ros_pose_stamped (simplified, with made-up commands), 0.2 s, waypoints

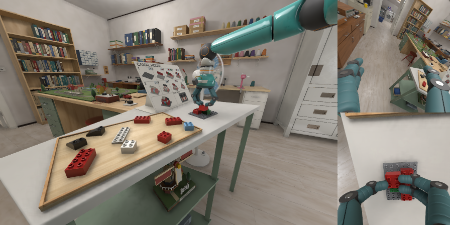R 424 -562 55, -2 1 -100, 99 -10 -2, 18, tips 0 -19 130, 12 16 130, -12 16 130. L 155 416 380, 93 1 -37, 15 -92 37, 126, tips 0 75 145, 12 -74 147, -12 -74 147. Base. Head -45 19. Camera 168 -66 204, 67 -67 -33, -71 -71 0
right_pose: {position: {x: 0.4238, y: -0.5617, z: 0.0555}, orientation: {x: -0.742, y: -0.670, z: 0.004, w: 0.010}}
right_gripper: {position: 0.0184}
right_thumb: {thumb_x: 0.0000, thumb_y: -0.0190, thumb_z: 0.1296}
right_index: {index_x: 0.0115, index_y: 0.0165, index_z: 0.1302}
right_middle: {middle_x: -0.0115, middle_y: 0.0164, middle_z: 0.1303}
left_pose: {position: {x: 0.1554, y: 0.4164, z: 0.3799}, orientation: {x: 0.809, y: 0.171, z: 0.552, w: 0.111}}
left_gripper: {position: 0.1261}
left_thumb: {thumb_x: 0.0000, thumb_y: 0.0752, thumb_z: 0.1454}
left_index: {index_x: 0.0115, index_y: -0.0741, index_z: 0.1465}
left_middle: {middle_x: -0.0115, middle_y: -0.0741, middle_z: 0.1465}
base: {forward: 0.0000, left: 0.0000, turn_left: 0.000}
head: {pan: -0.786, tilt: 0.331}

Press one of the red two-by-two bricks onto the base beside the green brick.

right_pose: {position: {x: 0.4239, y: -0.5619, z: 0.0562}, orientation: {x: -0.742, y: -0.670, z: 0.006, w: 0.002}}
right_gripper: {position: 0.0044}
right_thumb: {thumb_x: 0.0000, thumb_y: -0.0092, thumb_z: 0.1240}
right_index: {index_x: 0.0115, index_y: 0.0077, index_z: 0.1262}
right_middle: {middle_x: -0.0115, middle_y: 0.0087, middle_z: 0.1263}
left_pose: {position: {x: 0.1543, y: 0.4174, z: 0.3792}, orientation: {x: 0.810, y: 0.172, z: 0.549, w: 0.111}}
base: {forward: 0.0001, left: 0.0002, turn_left: 0.000}
head: {pan: -0.775, tilt: 0.327}
